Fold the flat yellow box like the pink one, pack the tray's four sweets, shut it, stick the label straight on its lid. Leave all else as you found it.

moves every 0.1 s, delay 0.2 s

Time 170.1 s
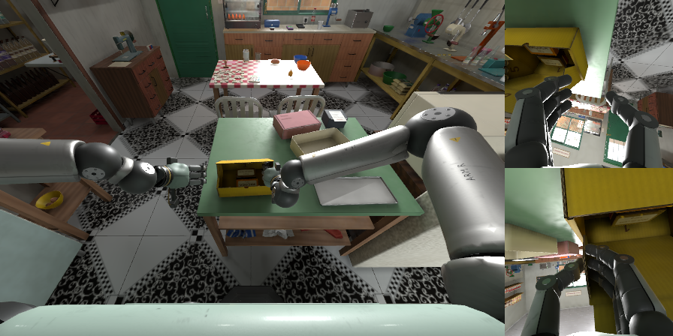C549 R515632367493551586400496494000t500488645i523503647m500505645r477505647e586550318 L442620348524577559403520513053t500536645i523466647m500465647r477466647e364529277 E500549

L504495502484499490500e498513502
L504495502484499490500e499513504
L505495503485499490500e501509506
L505496503485499489500e504504508
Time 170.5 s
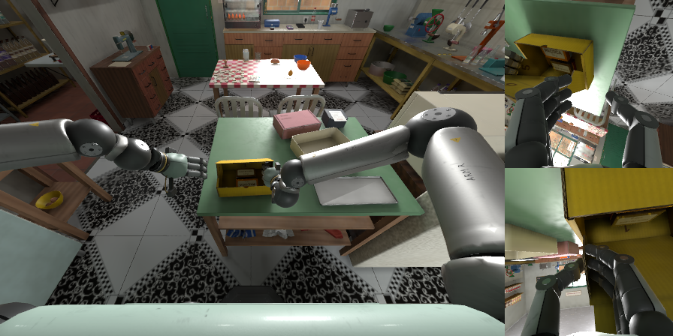C549 R515632367493551586400496494000t500488645i523503647m500505645r477505647e586550318 L444618349536585539407537504053t500536645i523466647m500465647r477466647e362534277 E500549

L505496503484499490500e506501511
L505496503484499490500e506502512
L505497502485499490500e507501512
L505496503485499489500
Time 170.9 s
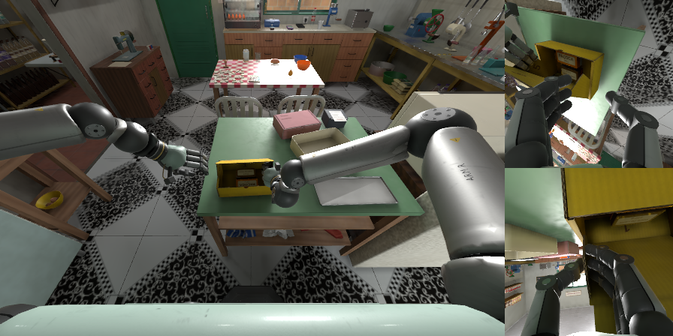C549 R515632367493551586400496494000t500488645i523503647m500505645r477505647e586550318 L446616351548585520414551492053t500536645i523466647m500465647r477466647e364536280 E500549

L505496503485499490500
Ri500494497r500491496 L504496503485499490500
L504497502485499490500
L505497502485499490500
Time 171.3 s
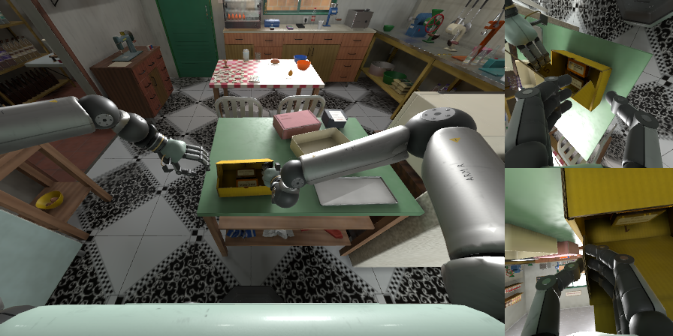C549 R515632367493551586400496494000t500488645i523503647m500505645r477505647e586550318 L448615352561579502423560478053t500536645i523466647m500465647r477466647e367537285 E500549

L505497502485499490500
L505497502485499490500
L505497502485499489500
L505497502485499489500
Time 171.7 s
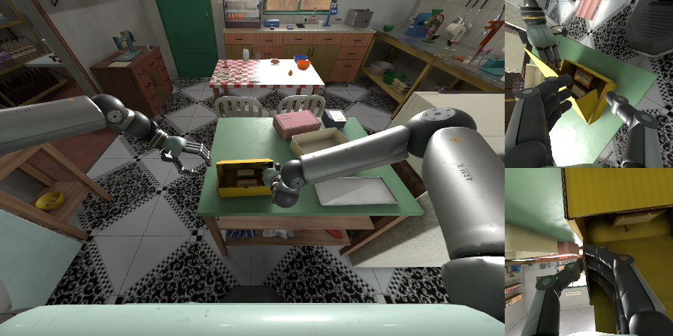C549 R515632367493551586400496494000t500488645i523503646m500505645r477505647e586550318 L450613353573567486433564462053t500536645i523466647m500465647r477466647e370540291 E500549

L505498502485499490500
L505498502485499490500
L505498502485499490500
L504498501489500493500
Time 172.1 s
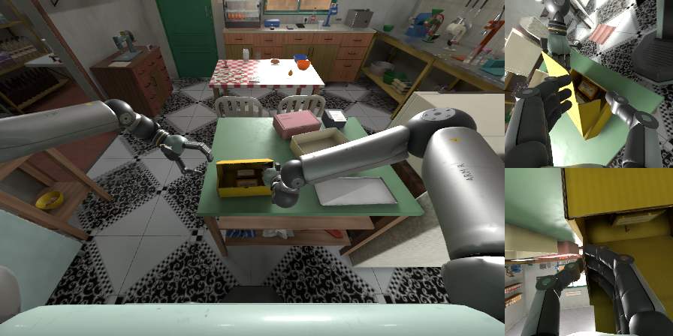C549 R515632367493551586400496494000t500488645i523503646m500505645r477505647e586550318 L452612354582550473444563446053t500536645i523466647m500465647r477466647e375546297 E500549

hold
hold
hold
L510499499500500499500t500499500i500501500m500501500r500501500
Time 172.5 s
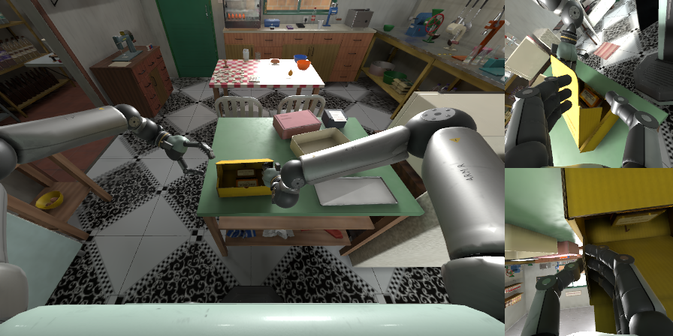C549 R515632367493551586400496494000t500488645i523503646m500505645r477505647e586550317 L453612354585542469448561440053t500536645i523466647m500465647r477466647e377548299 E500549

L521499500499501499500t500496500i500504500m500504500r500504500
L525499501498501499500t500495500i500505500m500505500r500505500
L525498501498501500500t500495500i500505500m500505500r500505500
L519499500499501500500t500495500i500505500m500506500r500505500
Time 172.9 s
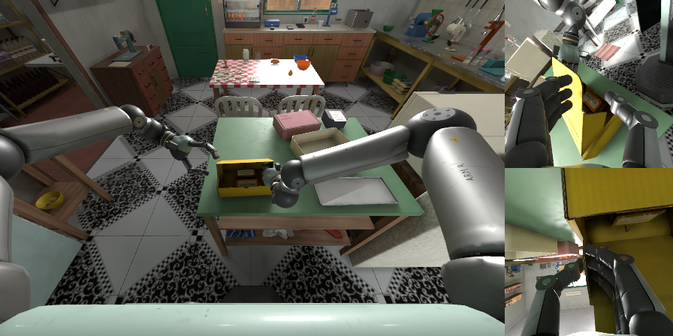C549 R515632367493551586400496494000t500488645i523503646m500505645r477505647e586550318 L459611354585541468448561440049t500534645i523468647m500467647r477468647e379550301 E500549

L513499499t500495500i500505500m500506500r500505500
L506499499t500495500i500505500m500506500r500505500
Lt500494500i500505500m500506500r500505500
L501499499t500494500i500505500m500506500r500505500
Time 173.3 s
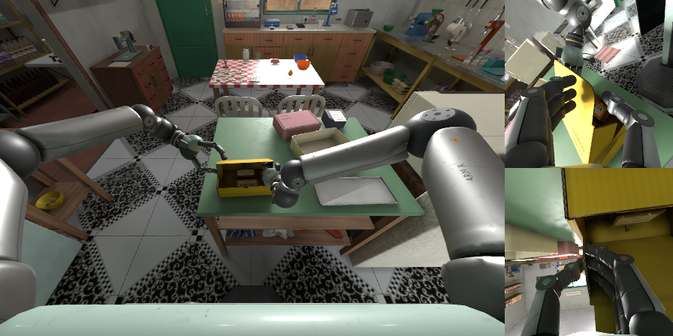C549 R515632367493551586400496494000t500488645i523503646m500505645r477505647e586550318 L466611355585540466448560439037t500529645i523474647m500474647r477473647e382552303 E500549

Lt500495500i500505500m500506500r500505500
Lt500495500i500505500m500506500r500505500
Lt500495500i500505500m500506500r500505500
Lt500495500i500505500m500506500r500505500
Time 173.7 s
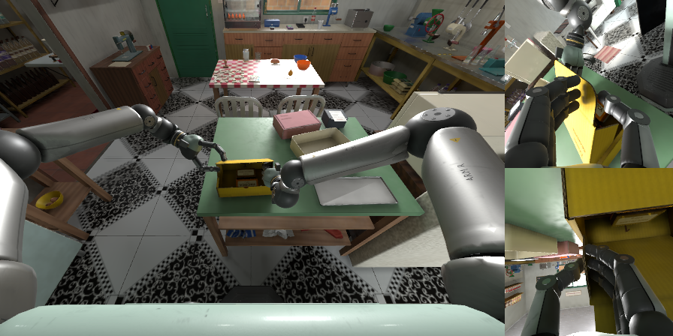C549 R515632367493551586400496494000t500488645i523503646m500505645r477505647e586550318 L466611355585540466448560439023t500522645i523480647m500482647r477480647e382552304 E500549

Lt500495500i500505500m500506500r500505500
Lt500495500i500505500m500506500r500505500
Lt500495500i500505500m500506500r500505500
Lt500495500i500505500m500501499r500506500
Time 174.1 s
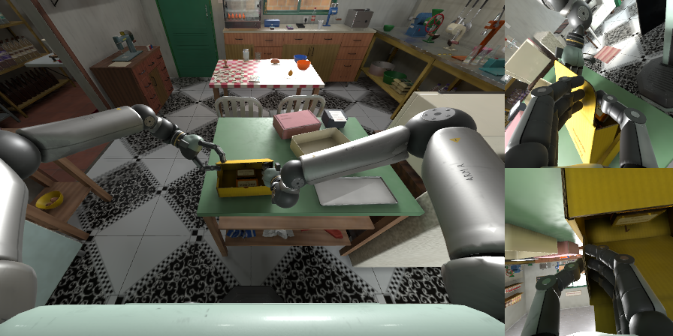C549 R515632367493551586400496494000t500488645i523503646m500505645r477505647e586550318 L466611355585540466448560439012t500517645i523486647m500487647r477485647e382552304 E500549

Lt500495500i500505500r500506500
Lt500499500i500505500r500501500
Li500505500
Lt500494498i500502499m500503499r500505498
Lt500489495i500504497m500505498r500507497
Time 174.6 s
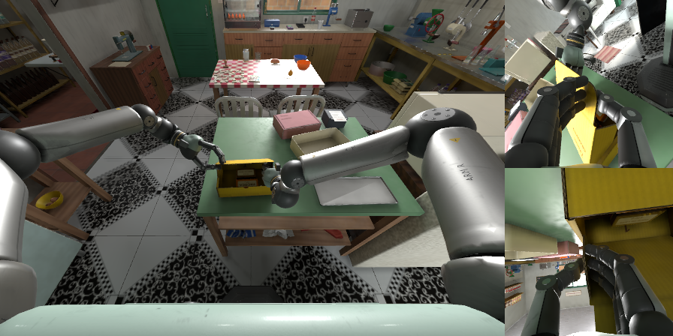C549 R515632367493551586400496494000t500488645i523503646m500505645r477505647e586550318 L466611355585540466448560439008t500514646i523491647m500489646r477488647e382552303 E500549

Lt500485494i500506497m500507498r500509497
Lt500487494i500506497
Li500507497r500509497
Rt500507497i500495498m500498499r500493497
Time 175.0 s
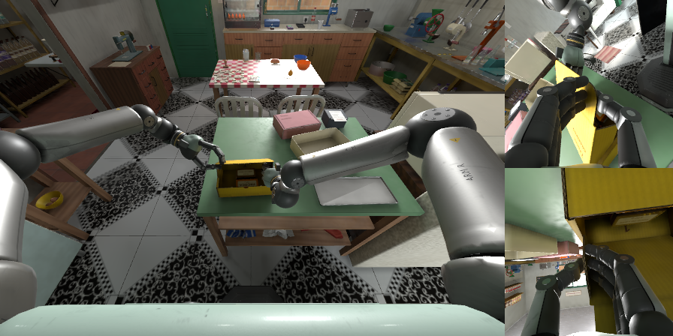C549 R515632367493551586400496494000t500488645i523503646m500505645r477505647e586550318 L466611355585540467448560439004t500512645i523490647m500490646r477490647e382552303 E500549

R500499498500501500500t500502499i500499499m500499499r500498499
R501499498t500499500i500501500m500501500r500501500
R501499497499501500500
R501498497t500499500i500501500m500501500r500501500
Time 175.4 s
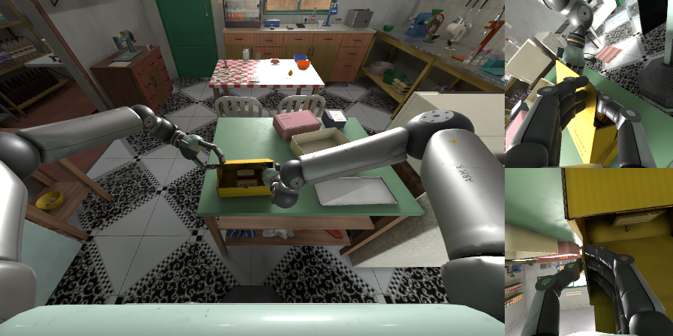C549 R515632367493551586400496495001t500487645i523503646m500505645r477506647e586552317 L466611355586539467449560439004t500512645i523491646m500490646r477490647e382552303 E500549

R502498497499501499500i500501500m500501500
R502498497t500497500i500503500m500504500r500503500
R501498497t500493500i500509500m500508500r500509499
R501496493499500499500t500490500i500515500m500512501r500515499
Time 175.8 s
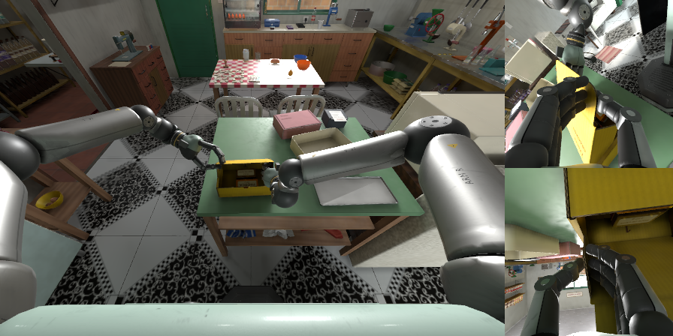C549 R516632366495552585400497496004t500485645i523506647m500507646r477508648e587555317 L466611355586539467449560439004t500511645i523491646m500490646r477490647e382552303 E500549

R501490483498499498500t500488500i500516500m500514501r500515499e496510501
R500483473497498499500t500487500i500515500m500514501r500513500e476481510
R499480472498498499500t500487500i500513500m500513500r500511500e449440515 Le504496503
R503481477t500487500i500513500m500513500r500511500e441426509
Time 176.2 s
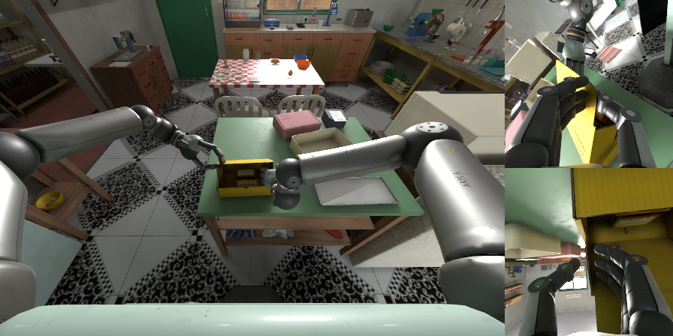C549 R515628359494555583400498494029t500474645i523521647m500521646r477523646e583554318 L465611355586539467449560439003t500512645i523491646m500491646r477490647e381552303 E500549

R513488485498499499500t500491500e488449496
R523495491495496500500t500496500e548477483
R529497494494494501500t500499500e581488470
R527495495495492501500t500499500i500503500m500503500r500502500e579491463 L504500498502501501500
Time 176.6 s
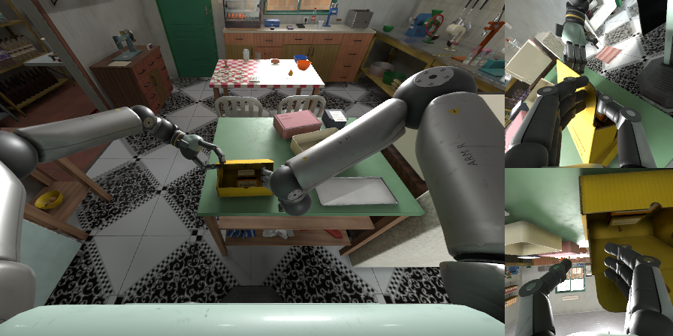C549 R521624353491558581400499490052t500463645i523534647m500533646r477534646e580532318 L466611355586539467449561439003t500511645i523491646m500491646r477490647e383551303 E500549

R519491497495491495500t500496500i500506500m500506500r500506500e557499469 L502503495509501501500
R511489499494489488500t500492500i500509500m500509500r500509500e534505480 L500507492515500502500
R508490500494489485500t500489500i500511500m500511500r500511500e518500488 L499508491518500502500
R509490501494490485500t500488500i500511500m500512500r500511500e508492492 L499508492519500502500
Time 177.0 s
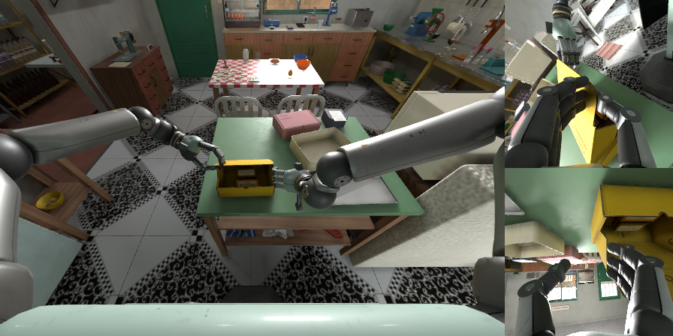C549 R528621352486565574403505477061t500460645i523539647m500539647r477539647e603531306 L466613353585544471448567447003t500511645i523491646m500491646r477490647e377551300 E500549

R509490501494490486500t500490500i500509500r500509500e501485494 L500508492519500502500
R508490502494489486500t500494500 L501509492519500502500
R506490503495489487500 L501508492518500502500t500489495i500508497m500506497r500505497
R504491503495488487500 L501508493519500502500
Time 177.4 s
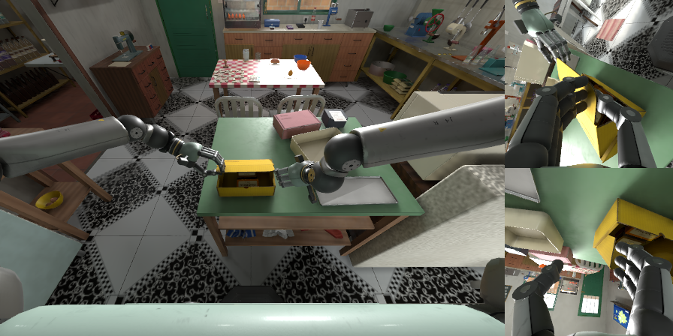C549 R533617353490574566411523461083t500449645i523550647m500550647r477550647e605525303 L466617350585551485447578467003t500512645i523490646m500491646r477493646e371552293 E500549

R502491503494488487500 L501508494519500502500t500488495i500508498r500501500
R500490504494487488500 L501508494520500503500
R498491504494487489500 L500508495519500503500i500508498m500503499r500502499
R498492505494487490500 L501509495519499503500
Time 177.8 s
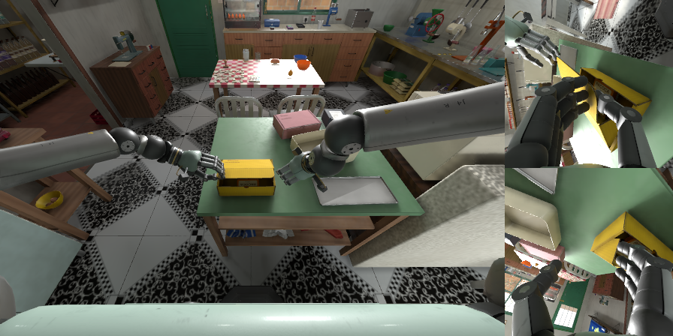C549 R534613354493581558426535443084t500448645i523551647m500550647r477551647e604520302 L466621348584554500446584490003t500513645i523489646m500492645r477495645e366553286 E500549

R495492506494486490500 L501509496519499502500
R493492506494485490500e486489504 L501508497519500502500e495502490
R492492506493485491500e485489504 L500507499518500503500
R491493505493485491500 L500506500517499503500
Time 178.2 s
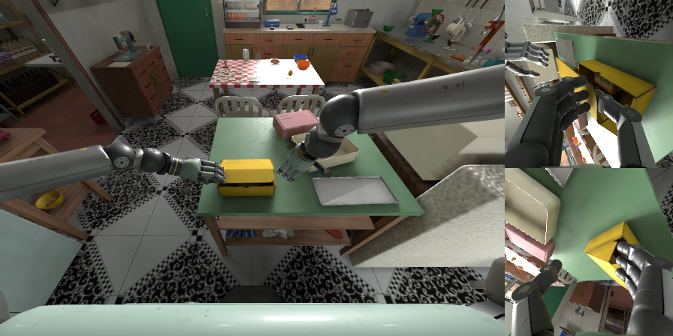C549 R531610357495587549446539425084t500448645i523551647m500550647r477551647e599516303 L466625347584553515445583512004t500513646i523489646m500492645r477497644e362555280 E500549

R489495504494486492500 L501506499516499503500
R486498502495487493500 L500506500516499502500
R483501501495488494500 L500506500517499502500
R481504499495489494500 L500505501516498503500
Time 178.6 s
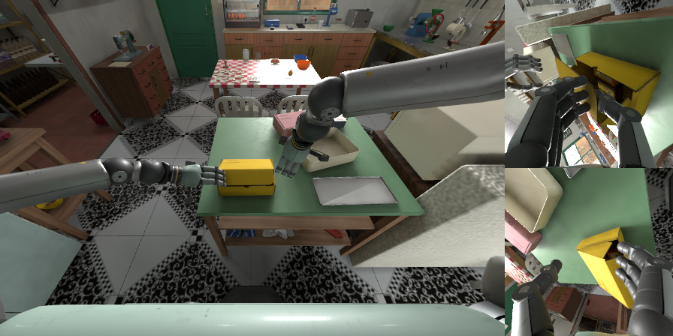C549 R526608359496592540469537412084t500448645i523551647m500550647r477551647e592513305 L466628348583549527444577532004t500513646i523488646m500492645r477497644e360558276 E500549

R478507498496490495500 L500504501515498503500
R477510498496491497500 L500504501515499502500
R476511497496491498500e474503511 L500504501515499502500
R475511497496491497500 L500504502515499502500
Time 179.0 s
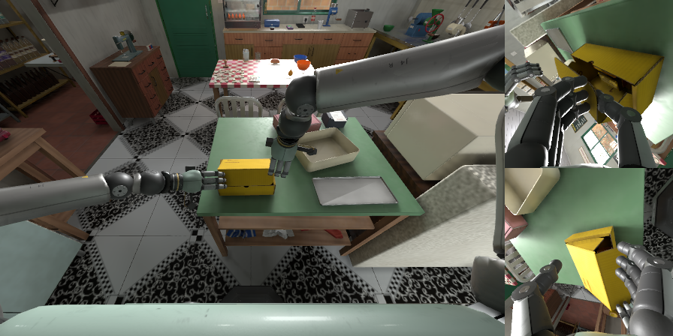C549 R517612358498595532486532406084t500448645i523551647m500550647r477551647e582513310 L466630348582543538443567547004t500513646i523488646m500492645r477497644e360561274 E500549

R475511496497492497500 L500504502515499502500
R475511496497492497500 L500504502515498503500
R477510498497493498500 L500504503514498503500t500486493i500510497m500503499
R481510499497494498500 L501503502514499502500
